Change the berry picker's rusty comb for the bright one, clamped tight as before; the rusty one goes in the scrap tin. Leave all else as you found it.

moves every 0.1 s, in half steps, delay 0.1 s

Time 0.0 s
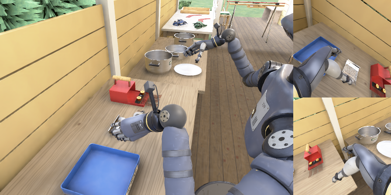C535 R570605506436566460450504586096t515488623i521606624m504606625r487607622l472604602e661636491 L487612374480555581589475538096t515512623i521394624m504394625r487393622l472396602e530629281

hold
R500496500 L500496500
R500484500e500484500 L500484500e500484500
R500470500e501470499 L500470500e501468499
R501458499e500458500 L501458499e500458500
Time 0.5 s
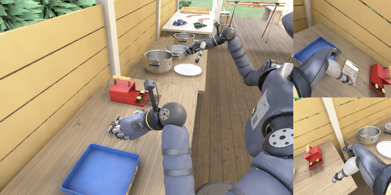C535 R569601506436566460450504586096t515488623i521606624m504606625r487607622l472604602e661632491 L487609374480555581589476538096t515512623i521394624m504394625r487393622l472396602e530625281

R501448499e499452504 L501450499e496456504
R500448500e499452504 L500450500e496456504
R499456501e500456503 L499454501e497456503
R500460500e500460500 L500458500e500458500
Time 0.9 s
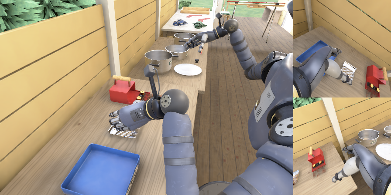C535 R570590506436566460450504586096t515488623i521606624m504606625r487607622l472604602e661622492 L487598374480555581589476538096t515512623i521394624m504394625r487393622l472396602e529616282

R500460500e500460500 L500460500e500460500
R500462500e501462499 L501462499e501462499
R500462500e501462499 L500462500e501460499
R500462500e500462497 L500462500e501460499
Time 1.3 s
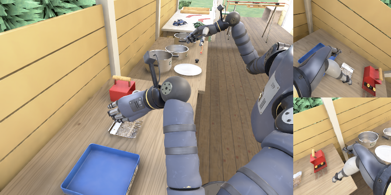C535 R570581506436566460450504586096t515488623i521606624m504606625r487607622l472604602e661613492 L487589374480555581589475538096t515512623i521394624m504394625r487393622l472396602e530607282

R500464500e501464496 L500464500e503462497
R501476499e501474493 L500476500e505468494
R501490499 L500490500
R500498500
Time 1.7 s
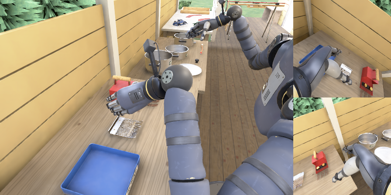C535 R570576506436566460450504586096t515488623i521606624m504606625r487607622l472604602e661608491 L487584374480555581589476538096t515512623i521394624m504394625r487393622l472396602e530600281

hold
hold
hold
B501500500
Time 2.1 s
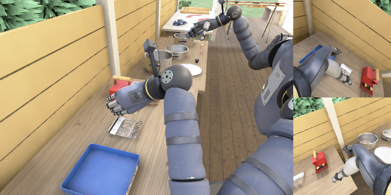C535 R570576506436566460450504586096t515488623i521606624m504606625r487607622l472604602e661608491 L487584374480555581589476538096t515512623i521394624m504394625r487393622l472396602e530600281

B509500500
B524500500
B539500500
B548500500
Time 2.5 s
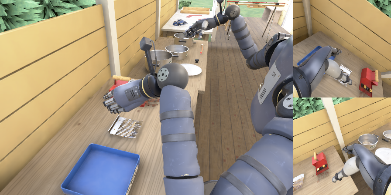C535 R562575509436565460450503586096t515488623i521606624m504606625r487607622l472604602e653608495 L480583377480555581589476538096t515512623i521394624m504394625r487393622l472396602e522600285

B550500500
B545500500
B533500500
B516500500
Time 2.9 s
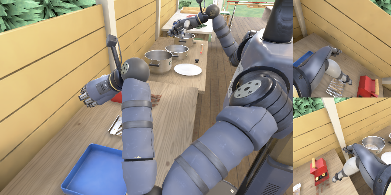C535 R542576518437566460450504586096t515488623i521606624m504606625r487607622l472604602e635608503 L459585386481555581589475538096t515512623i521394624m504394625r487393622l472396602e504600293

hold
hold
hold
hold
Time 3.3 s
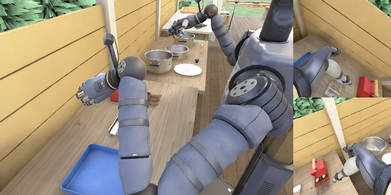C535 R544575518436566460450504586096t515488623i521606624m504606625r487607622l472604602e634608503 L461583386480555581589476538096t515512623i521394624m504394625r487393622l472396602e503600294

hold
hold
hold
hold
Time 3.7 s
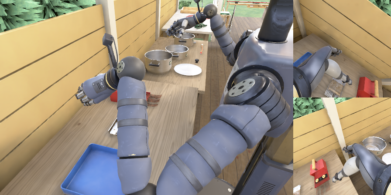C535 R543576518436566460450504586096t515488623i521606624m504606625r487607622l472604602e634608503 L460584386480555581589475538096t515512623i521394624m504394625r487393622l472396602e503600294

hold
Ri501500500r500487501l500497502
Ri502500500m501500500r500460494l502476507
Ri502500500m502500500r502439468l506444494
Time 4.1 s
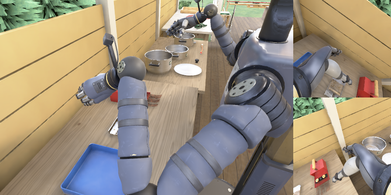C535 R543576518436566460450504586096t515488623i522605624m504606625r487590622l472597606e634608503 L460584386480555581589475538096t515512623i521394624m504394625r487393622l472396602e503600294

Rm502500500r503449451l507439465
Rr502476453l504462454
Rr501495474l501490464
Rl500500488
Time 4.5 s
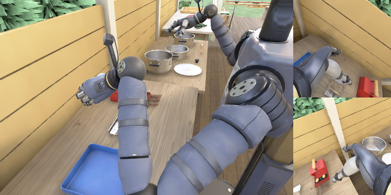C535 R543576518436566460450504586096t515488623i523606624m506606625r490540569l478538565e634608503 L460584386480555581589476538096t515512623i521394624m504394625r487393622l472396602e503600294

Rt500501501i501497501m500498500r500500497l501501495 Lt500499501i500501501m500502500r500502500l500501501
R497506494503500500500t500510501i501487501m500490500 L500504506499504504500t500490501i500510501m500510500r500510500l500507504
R490512488506498497500t500512501i500485501m500488500 L502510515498508509500t500488501i500513501m500512500r500512500l500508504
R481524477511496494500t500515501i500488500m500488500 L501520531495516517500t500485501i500513500m500512500r500512500l501508504
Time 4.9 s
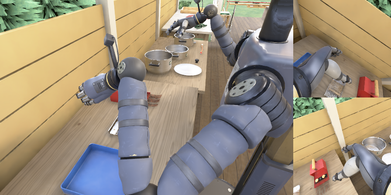C535 R542577517437567461449503586084t515496624i524593626m506598625r490540566l479539560e634608503 L460585388481555581591479536085t515504624i521404625m504402625r488402622l472401605e504601294

R470534467517496494500t500513500i500490500m500488500 L502528545494524527500t500487500i500512500m500512500r500512500l501509504
R464544459519496491500t500513500i500489500m500488500 L502536554493530531500t500488500i500512500m500512500r500512500l500508503
R460548455522496491500t500513500i500489500m500488500 L502538559492534536500t500489500i500511500m500512500r500512500l500510502
R460548452524494489500t500512500i500489500m500488500 L504538564490536540500t500495500i500505500m500505500r500505500l500506500
